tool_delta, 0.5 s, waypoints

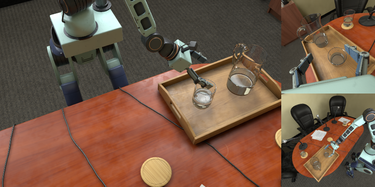R 250 793 693, 78 63 2, 3 0 -100, 123. Camera 969, -1 80 60, 100 1 0

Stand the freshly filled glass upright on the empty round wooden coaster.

R436519478488499510500
